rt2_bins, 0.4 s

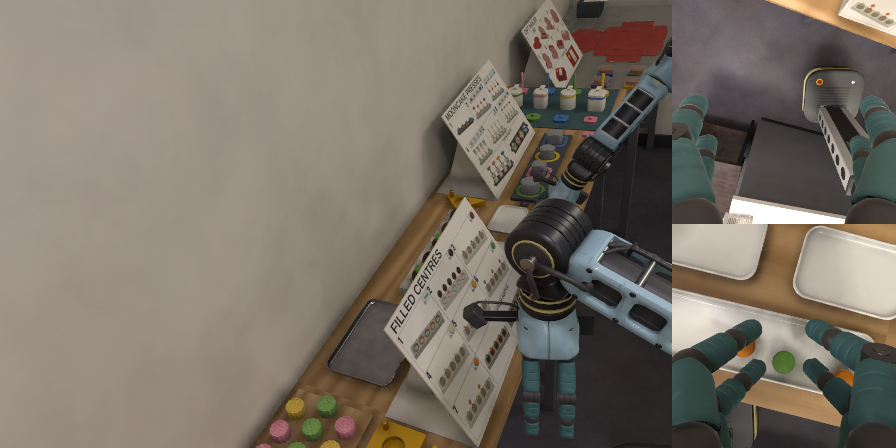R 359 -392 907, 50 -2 -86, -4 -100 0, 32, tips 19 -24 131, 19 24 131, -19 24 131, -19 -23 131. L 394 380 1225, 0 0 -100, 0 -100 0, 112, tips 19 66 131, 19 -66 131, -19 -66 131, -19 66 131. Base. Camera 427 865 1823, 30 -77 -56, -95 -23 -19

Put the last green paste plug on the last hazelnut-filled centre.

0 128 127 113 128 128 128 180 128 128 128 128 128 128 128 128 128 128 128 128 128 128 128 128 128 128 0 128 128 128 128 128 128 128 128 128 128 128 128 128 128 128
